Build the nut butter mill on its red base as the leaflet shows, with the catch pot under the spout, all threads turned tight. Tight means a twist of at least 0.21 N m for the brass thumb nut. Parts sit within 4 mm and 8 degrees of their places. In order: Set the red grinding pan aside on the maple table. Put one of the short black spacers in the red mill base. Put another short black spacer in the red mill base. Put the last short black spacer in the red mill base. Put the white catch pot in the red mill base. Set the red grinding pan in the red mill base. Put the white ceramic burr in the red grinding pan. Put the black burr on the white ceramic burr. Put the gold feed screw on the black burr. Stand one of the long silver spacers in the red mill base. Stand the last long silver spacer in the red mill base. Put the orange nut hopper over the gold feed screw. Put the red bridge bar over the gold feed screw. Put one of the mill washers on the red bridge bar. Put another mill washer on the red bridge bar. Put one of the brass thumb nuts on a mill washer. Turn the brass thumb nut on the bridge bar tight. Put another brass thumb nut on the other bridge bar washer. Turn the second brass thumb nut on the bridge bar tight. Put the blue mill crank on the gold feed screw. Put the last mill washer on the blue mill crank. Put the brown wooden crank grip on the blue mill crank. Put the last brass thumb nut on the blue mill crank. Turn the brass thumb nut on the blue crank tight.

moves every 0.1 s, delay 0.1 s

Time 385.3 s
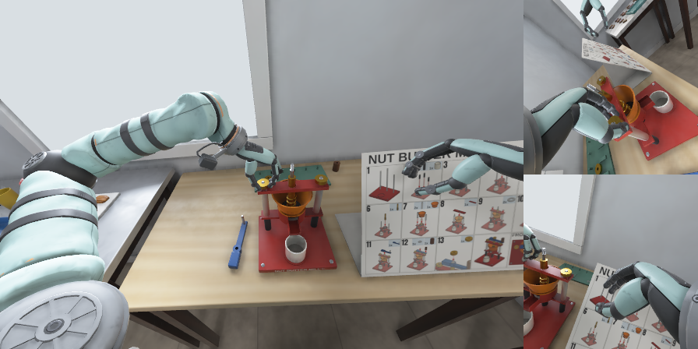C539 R559554307455586523516482597026t513520605i520559605m506559605e621537218 L493570331501600500401501485019t522477603i520448605m503443605e400543316 E528529

Lt490508501i498488500
Lt490505500i498495500
Lt496501500i499500500
Lt500498500
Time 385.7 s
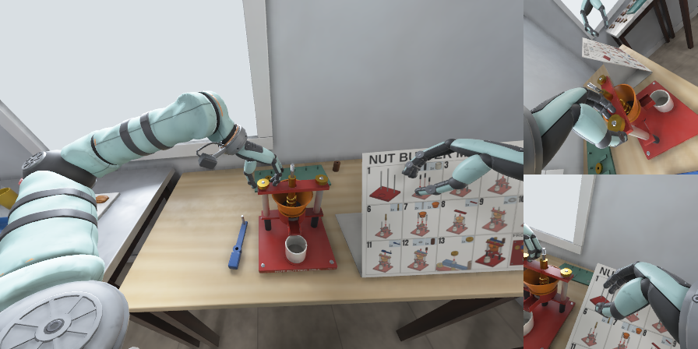C539 R559554307455586523516482597026t513520605i520559605m506559605e621537217 L493570331501600500401501485036t511486604i518436605m503438605e400543316 E528529

Lt502498500
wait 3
L500498499500497500500
L500498499500493500500
L499499499500489500500
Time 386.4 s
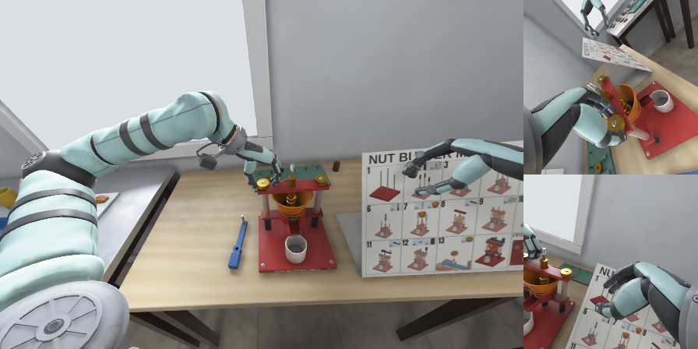C539 R559554307455586523516482597026t513520605i520559605m506559605e621537217 L493570331501600500401501484033t512484604i518438605m503438605e399542316 E528529

L499499499500486500500
L500498499500484500500
L500498499500483500500
L500498499500483500500
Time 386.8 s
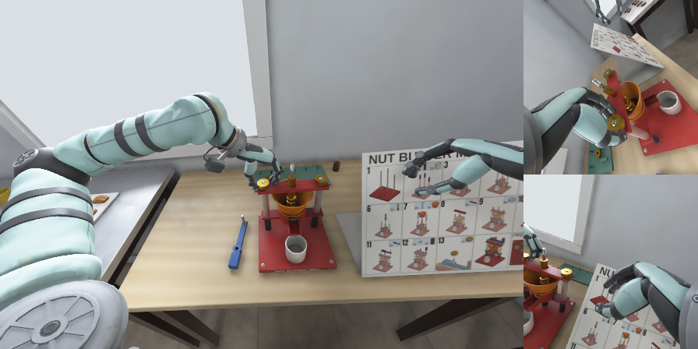C539 R559554307455586523516482597026t513520605i520559605m506559605e621537217 L493570331501600499407500464033t512484604i518438605m503438605e399540315 E528529

L500499499500483500500
L500499500501483500500
L500498499501483500500
L500498499500484500500
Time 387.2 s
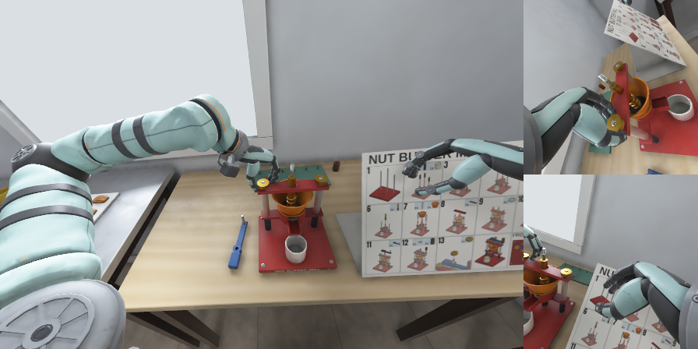C539 R559554307455586523516482597026t513520605i520559605m506559605e621537217 L493570331501600500419501441033t512484604i518438605m503438605e400538315 E528529

L500498499500486500500
L500499499500489500500
L500499499500492500500
L499498499500496500500
